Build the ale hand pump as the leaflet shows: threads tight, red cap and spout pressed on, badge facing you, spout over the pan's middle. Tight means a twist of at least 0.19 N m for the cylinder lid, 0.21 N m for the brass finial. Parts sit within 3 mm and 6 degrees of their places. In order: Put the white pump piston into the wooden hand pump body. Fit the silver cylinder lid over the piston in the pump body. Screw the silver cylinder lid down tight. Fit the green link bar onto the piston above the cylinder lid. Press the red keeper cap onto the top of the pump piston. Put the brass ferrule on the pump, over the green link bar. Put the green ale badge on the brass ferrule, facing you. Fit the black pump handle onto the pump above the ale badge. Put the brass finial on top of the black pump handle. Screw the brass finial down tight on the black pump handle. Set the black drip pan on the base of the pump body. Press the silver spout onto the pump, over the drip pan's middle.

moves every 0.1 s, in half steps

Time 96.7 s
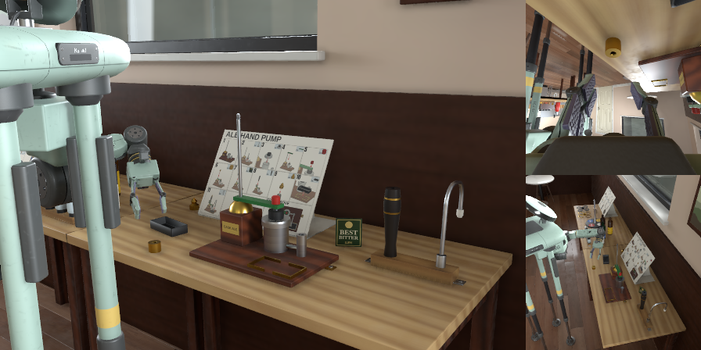C513 R421601600528564429593500537058e331578592

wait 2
R500506498e498494500
R502514496e494488497
R503526490e494484497
R503538486e493498493
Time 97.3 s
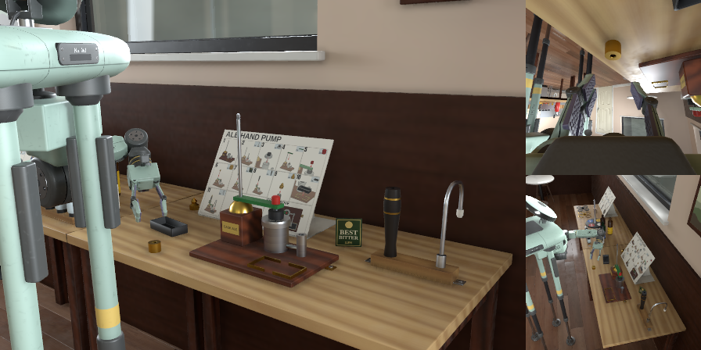C513 R421604599528564429593500537058e330576592

R505548484e495516492
R508554483
R505550484
R505544484
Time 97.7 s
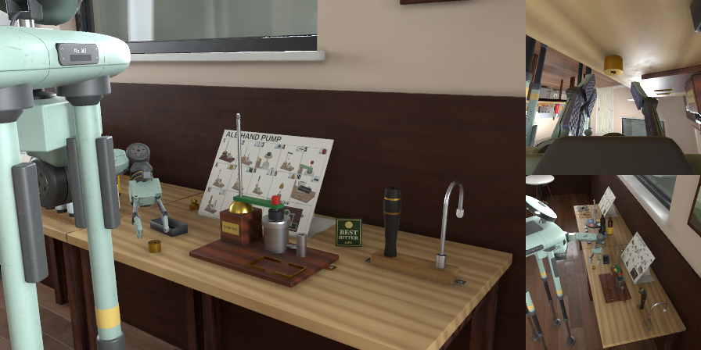C513 R423615596528564429593500537058e330581590

R505536488
R503528490
R503520494
R502512496
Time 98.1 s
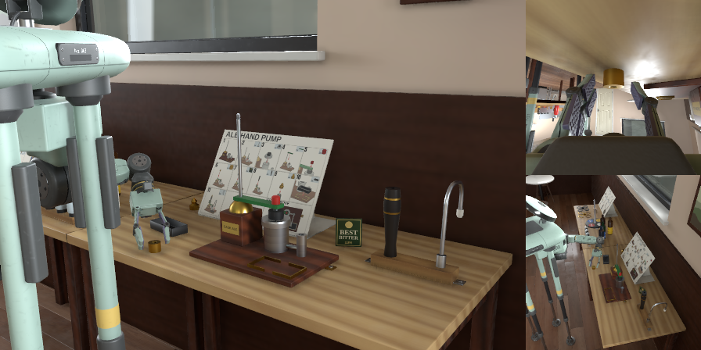C513 R423621594528564429593500537058e330585589

hold
hold
R500500500500500500468
hold
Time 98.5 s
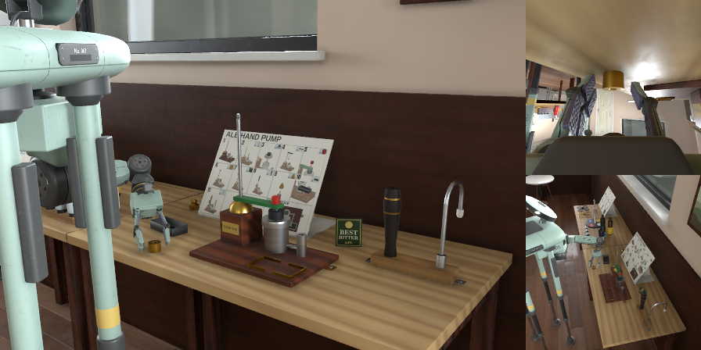C513 R424622594528564429593500537056e330585589

hold
hold
hold
hold
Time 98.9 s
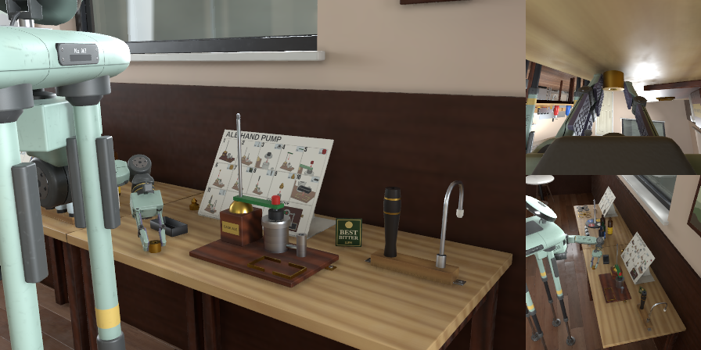C513 R424622594528564429593500537034e330585589

hold
hold
hold
R500500500500500500490
hold
